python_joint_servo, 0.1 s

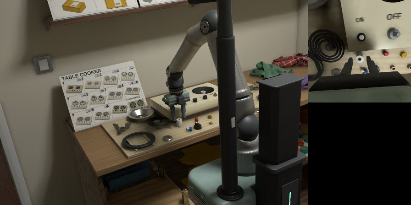R joints -11 13 -5 122 1 45 6, 441 50 63, 0 0 -100, -1 -100 0, 42. Torso joints 461. Base. Camera -793 698 690, 86 -37 -36, -43 -89 -11
arm.servo_j([-0.195, 0.226, -0.079, 2.127, 0.024, 0.790, 0.107])
arm.gripper.move(0.042)
torso.move(0.461)
base.move(0.000, 0.000, 0.000)

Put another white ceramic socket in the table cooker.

arm.servo_j([-0.193, 0.252, -0.077, 2.144, 0.027, 0.745, 0.104])
